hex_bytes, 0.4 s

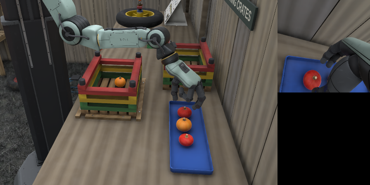R 180 555 863, -1 100 1, 82 2 -57, 66, tips 20 14 148, 31 99 150, 8 99 150, -13 49 80. Base. Camera 1483, 0 52 86, 100 0 0

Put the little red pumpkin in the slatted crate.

80481280C8008008006D1800800800800800800800800800800800800800800800
